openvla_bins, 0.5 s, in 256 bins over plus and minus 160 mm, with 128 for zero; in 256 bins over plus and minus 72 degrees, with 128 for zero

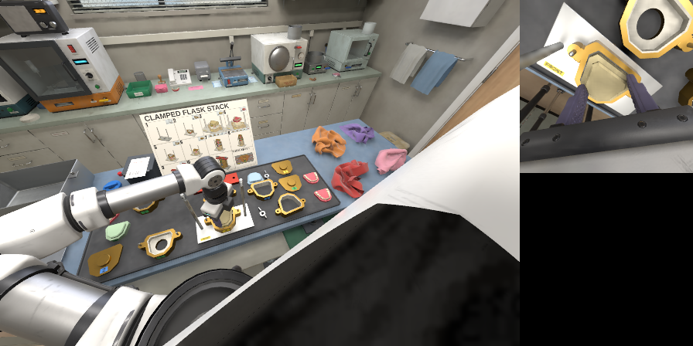R -126 147 602, 0 66 75, 35 -70 62, 59. Base. Camera 610, 0 -66 -75

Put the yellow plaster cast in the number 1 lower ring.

128 131 132 128 128 128 124 128 128 128
